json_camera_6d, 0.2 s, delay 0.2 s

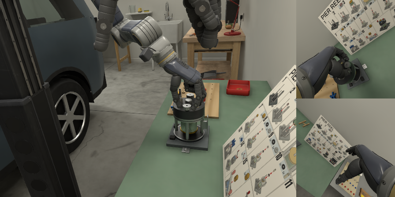R 4 -69 245, 8 91 42, 99 -4 -11, 96, tips 15 -12 123, 21 106 124, 4 106 125, -13 107 122, -28 104 102. L 115 17 643, 7 91 41, -95 -6 30, 28, tips 15 -26 124, 24 -68 126, 6 -68 126, -10 -41 64, -22 -40 57. Base. Camera 1288, -8 -91 -42
{"right": {"position": [0.004, -0.069, 0.245], "rotation": [0.080, -0.423, 0.903, 0.994, -0.040, -0.106], "gripper": 0.096, "thumb": [0.015, -0.012, 0.123], "index": [0.021, 0.106, 0.124], "middle": [0.004, 0.106, 0.125], "ring": [-0.013, 0.107, 0.122], "little": [-0.028, 0.104, 0.102]}, "left": {"position": [0.115, 0.017, 0.643], "rotation": [-0.299, 0.412, -0.861, -0.951, -0.059, 0.303], "gripper": 0.028, "thumb": [0.015, -0.026, 0.124], "index": [0.024, -0.068, 0.126], "middle": [0.006, -0.068, 0.126], "ring": [-0.010, -0.041, 0.064], "little": [-0.022, -0.040, 0.057]}, "base": [0.000, 0.000, 0.000]}

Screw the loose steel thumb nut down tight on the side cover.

{"right": {"position": [0.005, -0.068, 0.245], "rotation": [0.080, -0.423, 0.902, 0.994, -0.040, -0.106], "gripper": 0.096, "thumb": [0.015, -0.012, 0.123], "index": [0.021, 0.106, 0.124], "middle": [0.004, 0.106, 0.125], "ring": [-0.013, 0.107, 0.122], "little": [-0.028, 0.104, 0.102]}, "left": {"position": [0.116, 0.018, 0.644], "rotation": [0.509, 0.324, -0.797, -0.857, 0.275, -0.435], "gripper": 0.028, "thumb": [0.015, -0.026, 0.124], "index": [0.024, -0.067, 0.126], "middle": [0.006, -0.068, 0.126], "ring": [-0.010, -0.040, 0.066], "little": [-0.021, -0.040, 0.059]}, "base": [0.000, 0.000, 0.000]}
